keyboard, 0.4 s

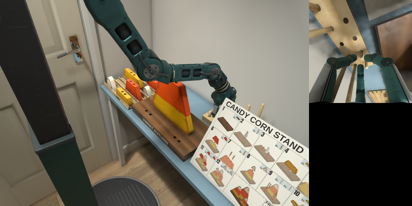R 281 696 778, 3 99 14, -97 0 25, 22, tips 0 -19 152, 17 10 152, -16 10 152. Base. Camera 780, -1 63 78, 100 2 0

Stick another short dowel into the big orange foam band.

> f5
